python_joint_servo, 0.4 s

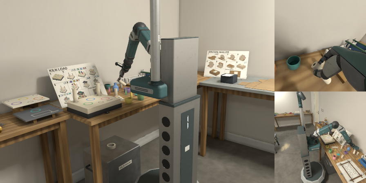R joints 20 50 92 -7 38, 716 -200 887, 34 27 -90, 66 -75 2, 11, tips 15 28 124, 15 64 126, 6 44 68. Torso joints 650. Base. Camera -928 1136 1326, 70 -66 -25, -69 -72 -3
arm.servo_j([0.344, 0.872, 1.607, -0.126, 0.658])
arm.gripper.move(0.011)
arm.move_thumb(0.015, 0.028, 0.124)
arm.move_index(0.015, 0.064, 0.126)
arm.move_middle(0.006, 0.044, 0.068)
torso.move(0.650)
base.move(0.000, 0.000, 0.000)

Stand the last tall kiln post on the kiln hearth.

arm.servo_j([0.362, 0.839, 1.614, -0.061, 0.491])
arm.gripper.move(0.000)
arm.move_thumb(0.015, 0.035, 0.123)
arm.move_index(0.016, 0.059, 0.124)
